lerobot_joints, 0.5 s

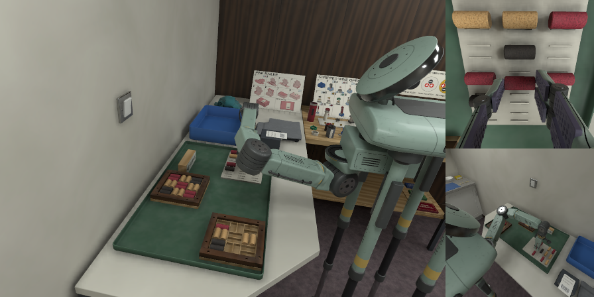R joints -29 107 79 114 70 93 3, 591 -220 60, 0 0 -100, -100 1 0, 43. Torso joints 546. Base. Camera 515 989 741, 13 -88 -46, -98 -18 6
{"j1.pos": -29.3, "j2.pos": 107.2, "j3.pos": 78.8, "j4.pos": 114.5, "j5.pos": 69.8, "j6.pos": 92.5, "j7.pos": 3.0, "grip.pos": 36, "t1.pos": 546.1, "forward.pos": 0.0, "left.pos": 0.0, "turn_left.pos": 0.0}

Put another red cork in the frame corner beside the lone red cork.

{"j1.pos": -45.2, "j2.pos": 106.5, "j3.pos": 71.0, "j4.pos": 118.6, "j5.pos": 66.2, "j6.pos": 97.9, "j7.pos": 12.4, "grip.pos": 33, "t1.pos": 546.1, "forward.pos": 0.0, "left.pos": 0.1, "turn_left.pos": 0.0}
